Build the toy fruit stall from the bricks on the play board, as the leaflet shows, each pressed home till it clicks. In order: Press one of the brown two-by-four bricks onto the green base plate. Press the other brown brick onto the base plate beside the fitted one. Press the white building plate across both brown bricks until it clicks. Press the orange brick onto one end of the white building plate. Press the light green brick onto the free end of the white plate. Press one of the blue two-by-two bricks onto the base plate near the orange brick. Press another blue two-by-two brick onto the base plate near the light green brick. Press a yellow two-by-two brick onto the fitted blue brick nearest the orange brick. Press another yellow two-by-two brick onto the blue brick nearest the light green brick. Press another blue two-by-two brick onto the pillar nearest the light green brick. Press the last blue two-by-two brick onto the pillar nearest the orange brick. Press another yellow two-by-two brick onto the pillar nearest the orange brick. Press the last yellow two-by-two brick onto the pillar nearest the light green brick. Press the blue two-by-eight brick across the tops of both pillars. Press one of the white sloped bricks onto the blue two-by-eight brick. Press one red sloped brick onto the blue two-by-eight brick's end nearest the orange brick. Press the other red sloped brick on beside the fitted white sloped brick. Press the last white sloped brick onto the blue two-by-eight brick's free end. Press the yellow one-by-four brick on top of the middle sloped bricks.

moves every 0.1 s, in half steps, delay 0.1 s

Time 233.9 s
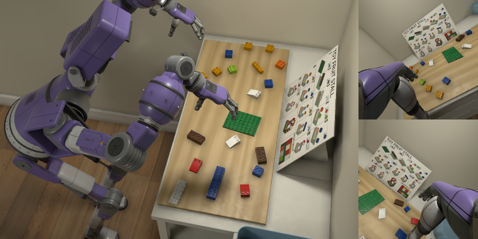C552 R511798493500600500599500484096t515488623i521606624m504606625r487607622e445781442 L487817603500600500401500516096t515512623i521394624m504394625r487393622e426814654

hold
R500494500e508510504 L500494500e492484502
R498478500e520520511 L500480500e478456507
R498462500e527518519 L498462500e480442507
R498454500e523506523 L498452500500500498500e500458498
R500452500e521498527 L502450500e516472494
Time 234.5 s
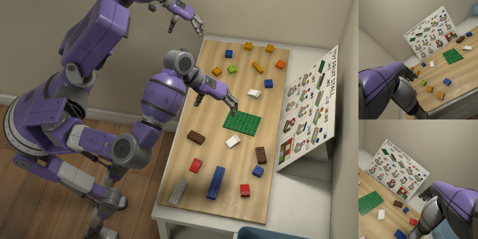C552 R511792493500600500599500484096t515488623i521606624m504606625r487607622e448784445 L487811603500600500401500516096t515512623i521394624m504394625r487393622e423807655

R502460500e517498528 L502460500e512474494
R504474500e515504524 L502472498500500502500e502470498
Re515518524 Le500482500
hold
hold
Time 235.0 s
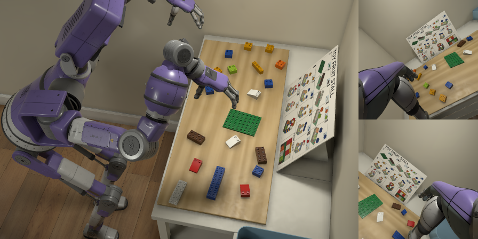C552 R511784493500600500599500484096t515488623i521606624m504606625r487607622e453785452 L487804603500600500401500516096t515512623i521394624m504394625r487393622e425799654

hold
hold
hold
B508500502
B523500507
R508504500 B538500511
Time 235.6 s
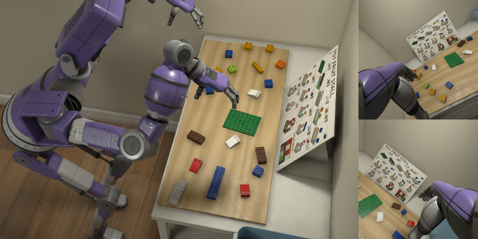C552 R511784494500600500599500484096t515488623i521606624m504606625r487607622e455786452 L488803603500600500401500516096t515512623i521394624m504394625r487393622e426800654

B548501514
B549501514
B543501513
B529500509
B513500504
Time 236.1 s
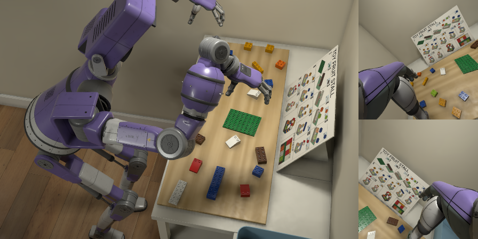C552 R538785497500600500599500489096t515488623i521606624m504606625r487607622e482786453 L509804605500600500401500511096t515512623i521394624m504394625r487393622e443800653

hold
hold
hold
hold
hold
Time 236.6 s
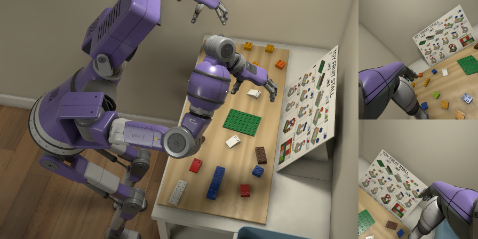C552 R540784498500600500599500490096t515488623i521606624m504606625r487607622e485786453 L510803606500600500401500510096t515512623i521394624m504394625r487393622e446800653

hold
hold
E498506
E490525
E481547
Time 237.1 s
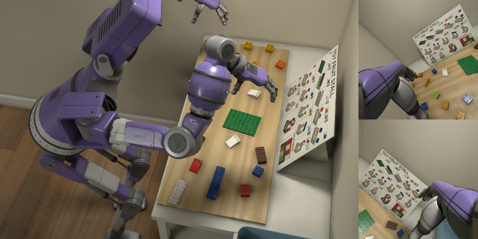C552 R541784498500600500599500490096t515488623i521606624m504606625r487607622e485786453 L511803606500600500401500510096t515512623i521394624m504394625r487393622e446800653

E477557
E482546
hold
hold
hold
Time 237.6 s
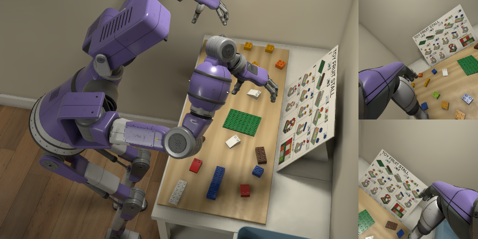C552 R541784498500600500599500490096t515488623i521606624m504606625r487607622e486786453 L511803606500600500401500510096t515512623i521394624m504394625r487393622e446800653

hold
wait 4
Ri501500500r500487501
Ri502500500m501500500r500460494
Rm502500500r502439468
Ri502500500m502500500r503448451
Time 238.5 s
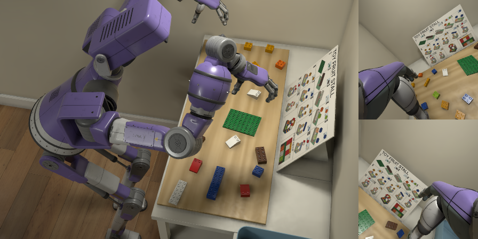C552 R541784498500600500599500490096t515488623i522605624m504606625r487580620e486786453 L511803606500600500401500510096t515512623i521394624m504394625r487393622e446800653

Rr503474452
hold
Rr500500490
Rr500500497
hold
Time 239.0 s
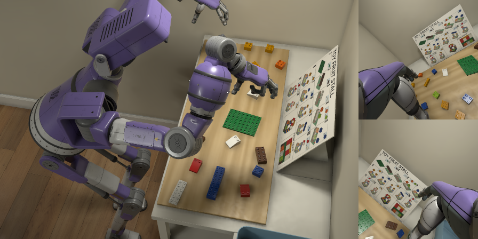C552 R541784498500600500599500490096t515488623i524605624m506606625r490540567e486786453 L511803606500600500401500510096t515512623i521394624m504394625r487393622e446800653

Li501500500r500513502
Li502500500m501500500r500540494
Lm502500500r502562468
Li502500500m502500500r503553450
Lr503526453
Lr501505473
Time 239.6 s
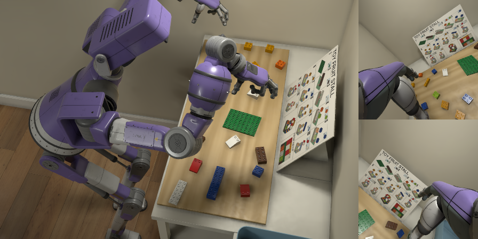C552 R541784498500600500599500490096t515488623i524605624m506606625r490540566e486786453 L511803606500600500401500510096t515512623i523395624m506394625r490459584e446800653

hold
Rt500501500i500497501m500499500 Lt500499500i500503501m500501500r500500496
R502514500t500506501i500490501m500493500e495502490 L501508488500510500500t500494501i500510501m500507500
R506536500500498500500t500511501i500485501m500488500e490510477 L502520468500526500500t500489501i500515501m500512500
R510560497500494500500t500514501i500488500m500488500e488516467 L502536446500540500500t500485501i500512500m500512500
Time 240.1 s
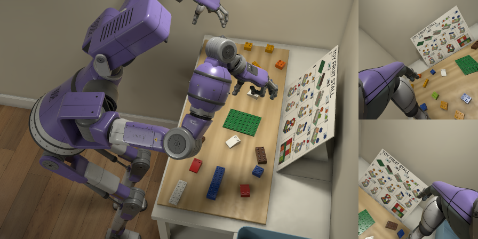C552 R541786498500600500599500490094t515491624i524598626m506602625r490540566e485786452 L511805604500600500401500516094t515509624i524402626m506398625r490460566e446800653

R514582497500494500500t500513501i500490500m500488500e481520455 L501548426500552500500t500487501i500510500m500512500
R518600495500494500500t500512500i500490500m500488500e483534459 L500556412500558500500t500488500i500510500m500512500
R518604495500494500500t500506500i500495500m500489500e488552471 L500560406498558500500t500494500i500505500m500511500
R518610497500492500500t500504500i500496500m500495500e488562477 L497564400498560500500t500496500i500504500m500505500
R518610497502492500500t500504500i500498500m500496500 L495564400500560500500t500496500i500502500m500504500
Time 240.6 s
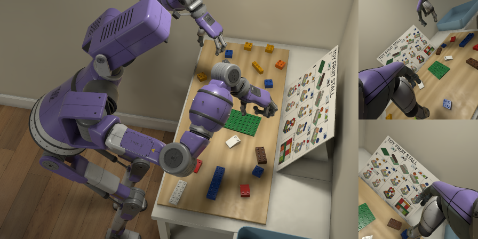C552 R545811497500600500600500496060t515508625i524583626m506584625r490540566e481794443 L511819582500600500422500563060t515491624i524417626m506416625r490460566e455811649

R518610497500494500500 L494562402500558500500t500494500i500504500
R518608497500494500500t500499500i500499500m500499500 L490562404500558500500t500501500i500500499m500501500
R518610497500494500500t500509499i500495499m500495499r500500498 L486562403498558500500t500497500i500502500m500502500
R518610495500494500500t500500499i500499500m500499500r500500499 L482560403498558500500t500501500i500499500m501500500
R516602497500494500500t500501500i500501500m500501500r500500501 L475560401500560500500t500499500
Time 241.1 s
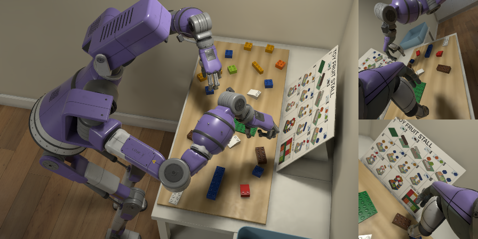C552 R550842496500600500600500502050t515514624i524579625m506580625r490540565e478811440 L507836555500600500467500595054t515488625i524419625m506419625r490460566e470827634

R514586497500494500500m500502500r500500501 L471560402500558500500m500499500
R510564497500494498500i500501500 L468558404498558500500
R504548500 L464558406498560500500
R502528500502498500500 L466554416500560500500
L471546428500558498500
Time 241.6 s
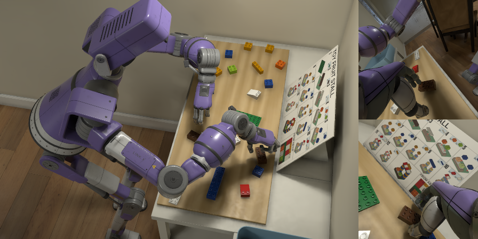C552 R553861495500600500600500507054t515512625i524581625m506581625r490540566e475821441 L498853528500600500524500597054t515488625i524419625m506418625r490460566e481838612

L478538447498550500500
L486532465498542500500
L493522482500526500500
R500500500
L500500500
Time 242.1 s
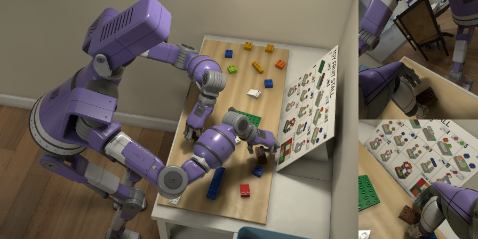C552 R553861495500600500600500507054t515512625i524581625m506581625r490540566e475822441 L494861518500600500558500582054t515488625i524419625m506418625r490460566e485842597

hold
Rt500501500i500499500m500499500 Lt500499500i500501500m500501500
R500510498t500507500i500493500m500494500 L502510502t500493500i500507500m500507500
R502524498498500498500t500512500i500488500m500489500 L504524504500498498500t500488500i500512500m500512500
R502530498t500512500i500488500m500489500 L504528504t500489500i500512500m500512500
R500526500t500511500i500488500m500489500 L502524502t500489500i500512500m500512500
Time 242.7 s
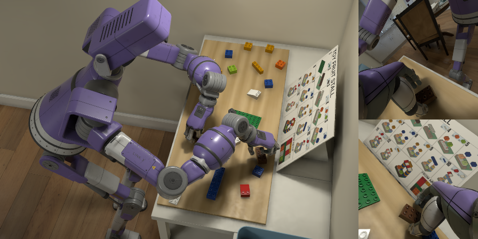C552 R553864495500600500600500507043t515518625i524575626m506576625r490540566e475823441 L494864518500600500557500582043t515482625i524425626m506424625r490460566e484843598

R500516500t500510500i500487500m500489500 L500516500t500489500i500510500m500509500
Rt500501499i500498499m500497500 Lt500496499i500501499m500501499
Rt501515495i499494497m500495497r500500498 Lt501486496i499507498m500506497r500500498
Rt503528490i497488495m500490495r500500497 Lt503473490i498513495m499512494r500500497
Rt504535486i497484494m500486493 Lt504466486i497518494m499516493
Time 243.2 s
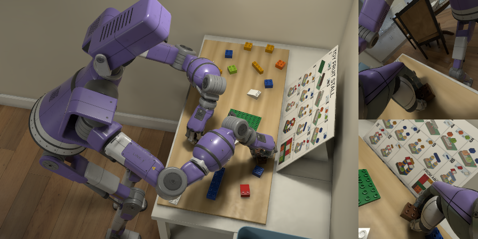C552 R554867495501600499600499507028t515524624i524567625m506567625r490540566e474825441 L495867518501600500557500582028t515475625i524432625m506432625r490460566e483844599

Rt504533487r500500497 Lr500500497
Rt504533487i498482495m499484494r500500497 Lt504466486i497519494m500518493r500500497
Li498519494
Rr500500497 Lr500500497
R498492502
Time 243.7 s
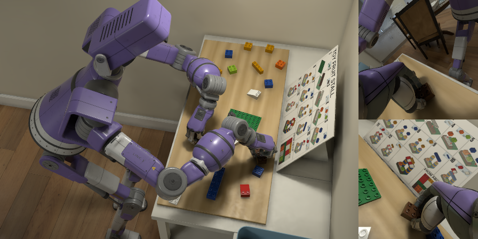C552 R553867495501600499600499507025t515526624i524567625m506567625r490540561e474825441 L495867518501600500557500582025t515473624i523433625m507433625r490460561e483844599

R496478506500498502500 Lr500499497
R493470522500478500500i498482494r500501497
R489470541500450500500e506480496
R482480555500434500500e508482499 Lr500499499
R478490566500432500500t505533487m499484493r500501499e511490511
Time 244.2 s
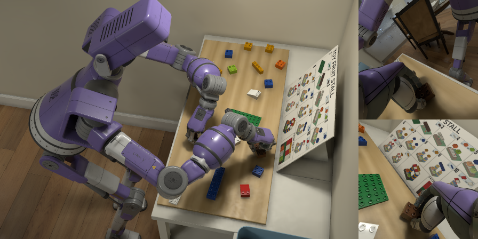C552 R552862500500600499597500526025t515526624i524566626m506567625r490541557e475822441 L495867518500600500557500582025t515473624i524433625m507433625r490459557e483844599

R477496572500432500500e516496523
R479496572502432500500e520496531 Lr500499499
R480500565502430500500
R482504555500432500500
R487510539500452500500
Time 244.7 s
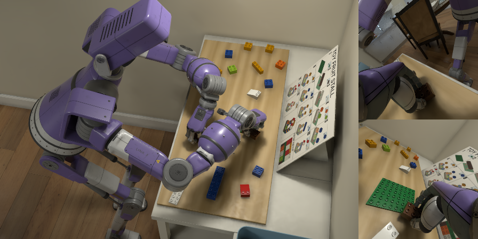C552 R546860519501600500560499580025t515526624i524567626m506567625r490542556e480820447 L495867518500600500557500582025t515473624i524433625m507433625r490457556e483844599

R491514523
R497512510500496500500
R498506504
hold
hold
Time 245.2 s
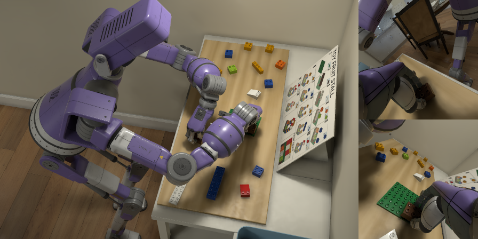C552 R544863525501600500542500591025t515526624i524567626m506567625r490542556e482822452 L495867518501600500557500582025t515473624i524433625m507433625r490457556e483844599

R502504500502500500500
R504506500504498500500
R504510500
R502512500
R500510500
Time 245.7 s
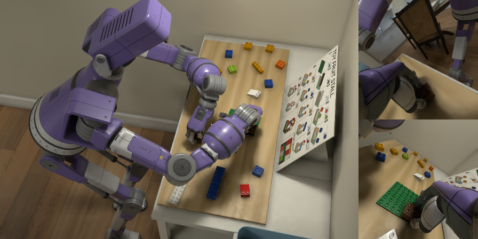C552 R544864525501600502541498591025t515526624i524567626m506567625r490542556e481823452 L495867518500600500557500582025t515473624i524433625m507433625r490457556e483844599

hold
R500506500500500502500
hold
hold
R500514500
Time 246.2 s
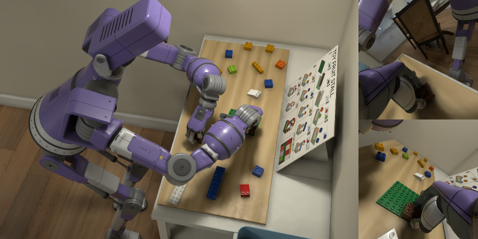C552 R544865525500600502541498591025t515526624i524566626m506567625r490542556e481823453 L495867518501600500557500582025t515473624i524433625m507433625r490457556e483844599

R498522498
R498530498
R498536498
R498536498
hold
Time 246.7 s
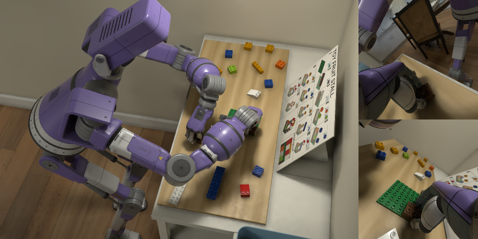C552 R545866525501600503541497591025t515526624i524566625m506566624r490542556e481824453 L494867518501600500557500582025t515473624i524433625m507433625r490457556e483844599

R498518496
R498508498
R500504498
R500502498
hold
hold
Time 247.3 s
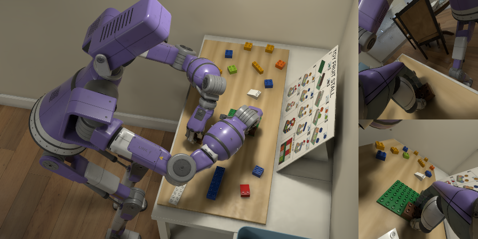C552 R545866525501600502541498591025t515526624i524566625m506566624r490542556e481824453 L495867518500600500557500582025t515473624i524433625m507433625r490457556e483844599

R500498498t501518495i498491498m500492498
R500496498t499500500i500499500m500499500
R500494500t500499500i500501500m500501500
R500492500t500499500i500502500m500502500
R500486502t500499500i500502500m500502500
R500482500t500498500i500503500m500502500 Lt505466487m498518493
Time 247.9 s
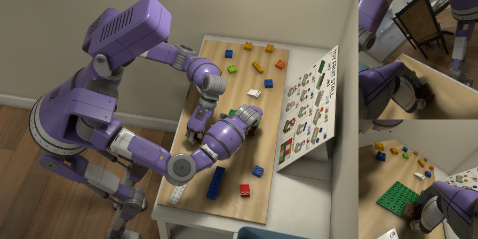C552 R544864525500600502541498591030t515523624i524568626m506569624r490542556e481823453 L495867518500600500557500582025t515473624i524433625m507433625r490457556e483844599

R500476500t500492500i500508500m500509500r500499504
R502474500i500508500r500499505
R502484500t500495500m500506501r500499506
R500496500r500499506
hold
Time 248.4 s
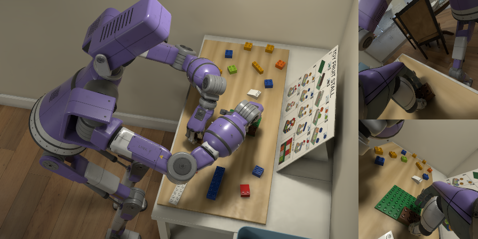C552 R545859525500600502541498591046t515516624i524577626m506577625r490541562e482821453 L495867518501600500557500582025t516474624i524433625m506434625r490457556e483844599

hold
Ri499502500m500499500r500500501
Rt500494501i498509501m500490495r500500501
Rt500484501i495519501m499475479
Rt501476500i495524499m500468460
Rt501478498i494519497m500479461
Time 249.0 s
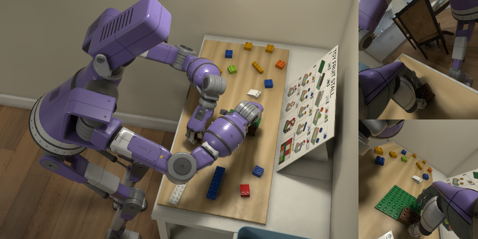C552 R544859525500600502541498591051t515510625i522586627m505566619r490540566e482821453 L495867518501600500557500582025t516474624i524433625m506434625r490457556e483844599

Ri495510497m501491473
Rm501498486
Rm501499493
Lt503466486m500516493
R491498493500492500500t500505501i500495501
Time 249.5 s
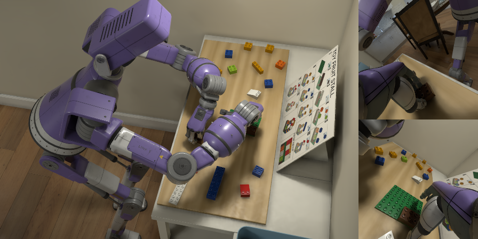C552 R544859525500600502541498591071t515488623i515605624m506543576r490540566e482821452 L495867518500600500557500582025t516474624i524433625m506434625r490457556e483844599

R476496478500480500500t500510501i500489501e490496477
R459494459500468500500t500515501i500489501e483496461
R442492442500458500500t500513497i500488496e475498450
R429490431500452500500t499511492i500487488
R421490421500448500500t500513484i501486483
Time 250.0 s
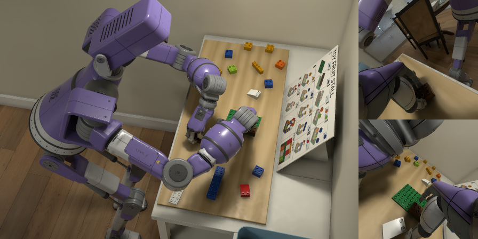C552 R536858517500600502520498598050t516502624i515592625m507543575r490540566e478821445 L495867518500600500557500582025t516474624i524433625m506433625r490457556e483844599

R416492415498448502500t500510485i501489486
R416494415498448502500t500504491i500497493
R416496417500448502500t500504496i499501500
R414500416500448502500t500506498i500499499m500500499
R416504417498448502500t500502499i500498500e451488451
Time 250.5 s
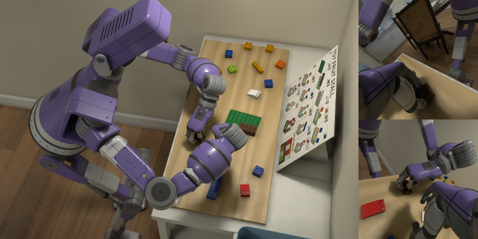C552 R513856495500600502472498596030t516515608i516577608m507543575r490540566e466821429 L495867518500600500557500582025t516474624i524433625m506434625r490457556e483844599

R416510419498448502500t500501500i500498499
R416514415498448500500t500499500i500499500 L504490502
R416518415498450500500m500500501 L510474505
R423520423498450502500 L531468514500496500500
R433520434498448502500 L560474524500490500500
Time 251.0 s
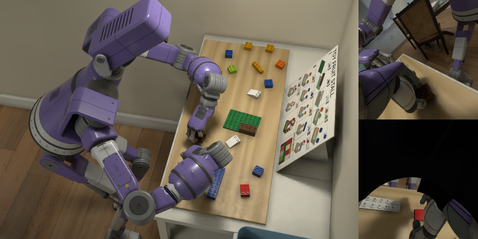C552 R490859472501600501430500572026t516518607i516576608m507543574r490540566e450818416 L496864519500600500557500582025t516474624i524433625m506433625r490457556e484843599

R451520451500452502500 L582482535500488500500
R466522464500462502500 L595490542500486500500
R481516479498476500500 L591498538498486500500
R491506493498488500500 L578500533498486498500
L562506528500486498500
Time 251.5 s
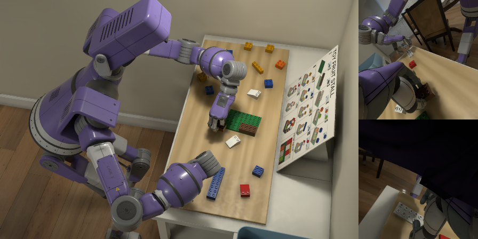C552 R477864460500600501409500541026t516518607i516575608m507543575r490540566e442817412 L517860528500600499547501588025t516474624i524433625m506433625r490457556e488836600

L541514517502488498500
L523516509500492498500
L508508503
hold
hold
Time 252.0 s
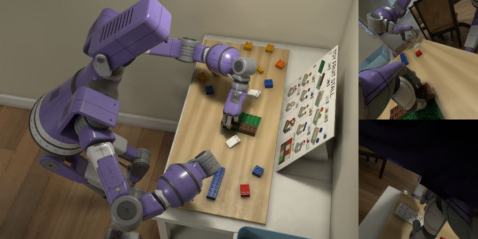C552 R477864460500600501408500539026t516518607i516575608m507543575r490540566e443817413 L528863532501600499539501592025t516474624i524433625m506433625r490457556e489835601

hold
R500512500 L502502496502500500500
R500526500 L506502494
R500532500 L507502491
R498530500e498502500 L508504493
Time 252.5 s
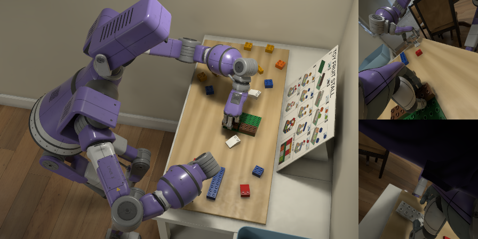C552 R477868460500600501408499539026t516518607i516575608m507543575r490540566e442818413 L528863531501600500539500592025t516474624i524433625m506433625r490457556e489835600

R500526500 L506508498
R500518500 L502512500
R500510500500502500500 L500510500502498502500
hold
L500502500500500500500
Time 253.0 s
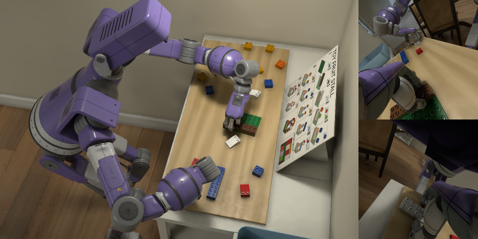C552 R477873460500600501408500540026t516518607i516575608m507543575r490540566e442820413 L529865530500600500539500592025t516474624i524433625m506433625r490457556e489835598

hold
Rt501503500i500497500 L500504500
R500502500t502508500i501492500 L500512500t502466486
R500504500t502512500i502488500 L498520500
Ri501488500 L498528500
Rt500503500i500498500 L500534502
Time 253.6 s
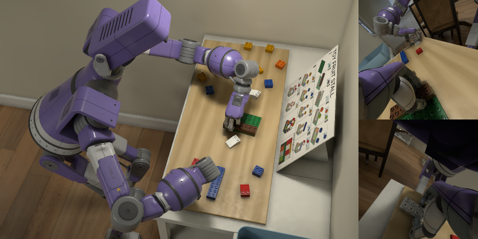C552 R477873460500600501408500540016t517525607i517569608m507543575r490540566e442820413 L529865530501600500539500592025t515474624i524434625m506434625r490457556e489835598

Rt499497498i500499498m500500499 L500532502
Rt499500497i501496497m500500497r500500497 L500526502
Rt500502498i501494497 L500516502
Rm500500497r500500497 L500508502
Rt501506499i501493499m500500497r500500497 L500504502
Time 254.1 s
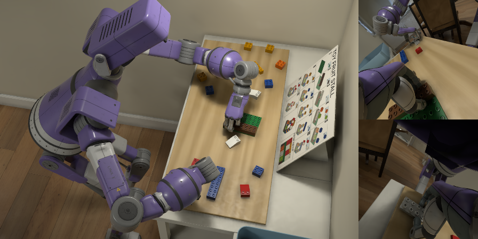C552 R477874460500600501408500540016t517524606i517566607m507544572r490540564e442820413 L529866530501600499539500592025t515475624i524435625m506435624r490457556e489836598

Ri501492498m500500497r500500497 L500500502
Rm500500497
Rm500500497r500500497
hold
Rm500500497r500501497
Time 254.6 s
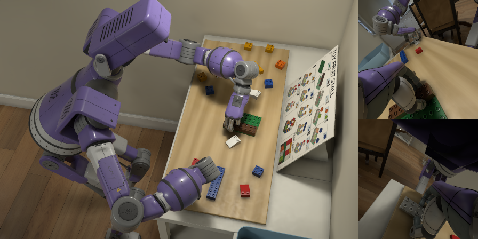C552 R477873460500600501408500540015t517525607i517567608m507544568r490540560e442820413 L529866530501600500539500592025t515475624i524434625m506434624r490457556e489835598

R500498500 Lt503473491i498513496m499512496
R502480504m500500497 L500498500t501491498i499505499m500504499
R511460511500504500500m500501498r500501499 L500494500t500501500i500499500m500499500
R530454534500522500500 L500492500t500501500i500499500
R550458559500542500500 L502490500t500501500i500498500m500498500
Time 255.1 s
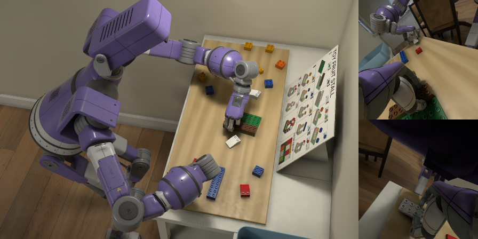C552 R478869461500600501409500541015t518524607i517566608m507544564r490541557e443819413 L529865530501600500539500592028t515476624i523434625m506434625r490457556e489835598

R565474576500552500500m500501499r499501499 L502480502t500501500i500498500m500498500
R576486587500554500500 L504466506500496500500t500505500i500494500m500494500r500501502
R580494591500554500500e555512540 L515456521500470500500t500510500i500489500m500489500r500501505
R580496591500554498500e553508543 L527454540500444500500t500510500i500489500m500488501r500502506
R578496593500554498500e549510545 L538470560500432500500i500492500r500502506
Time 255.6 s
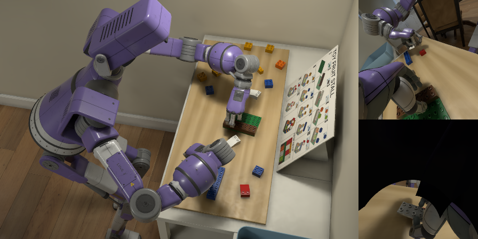C552 R496862481499600500437500577016t518525607i517566608m507545563r489543556e457821422 L531858532501600500530499595040t515481624i524427625m506427625r490458558e490833601

R578496593502554498500e547510547 L549490571500430500500r500501505
R582496593502556498500e545508551 L553504575500428500500m500499500
R580498589500554498500e544504553 L551506573498430500500r500500502
R580496593500554496500e544500557 L553506577500430500500
R578496591500556496500e542498559 L553506577500430500500t500499500r500500501
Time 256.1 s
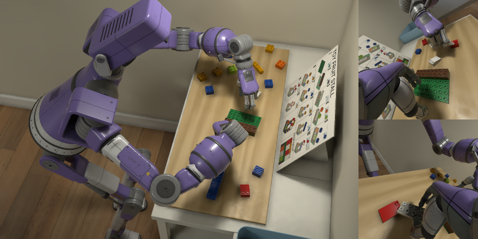C552 R518861506499600500483500599016t518525607i517566608m507545563r489543556e471823436 L544855551500600500464500593055t515488624i524419625m506419626r490460565e483833615

R567498578500554496500e531498550 L551506573500430498500
R557504566502552498500e525500544 L551506575502430498500
R543510547502546498500 L551506575502430500500
R526518528500534496500 L551506573500430500500
R513514513500520496500 L553506575500428500500
